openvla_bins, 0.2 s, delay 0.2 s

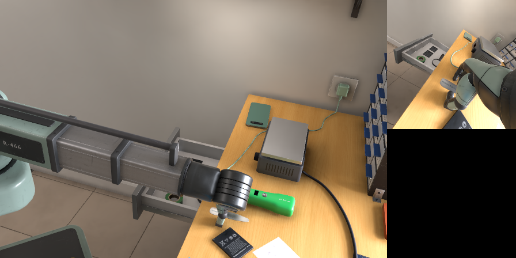R 74 219 1016, -13 79 60, 31 -54 78, 18, tips 17 24 106, 17 71 107, 6 43 75, -10 40 66. Camera 1017, 5 -82 -58

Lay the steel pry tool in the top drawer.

128 128 128 128 128 128 33 129 131 128 128 126 128 128 128 128 128 128 128
